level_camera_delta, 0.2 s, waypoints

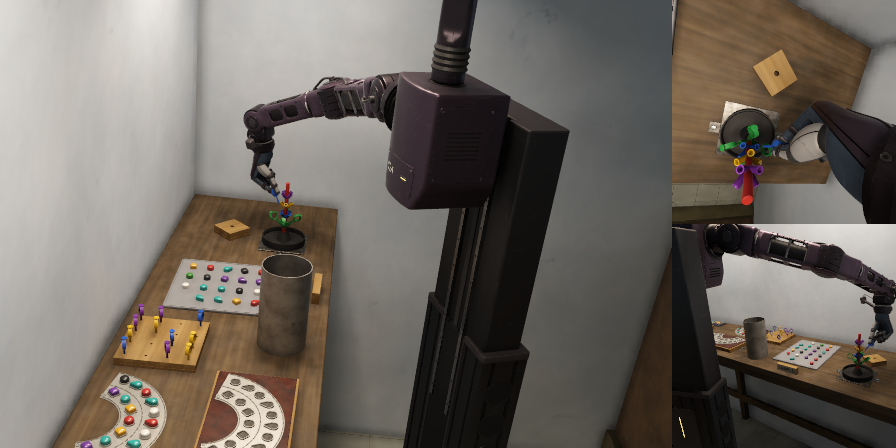R -91 757 1881, 66 70 -28, -57 71 42, 0, tips 12 33 105, 14 42 105, 6 36 58, -8 34 51, -18 34 46. Base. Camera 1740, 4 41 91, 100 -10 0

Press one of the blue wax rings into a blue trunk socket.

R501501498500500500500t501509497i500496498m500500500r500500500l500499500 B500500500
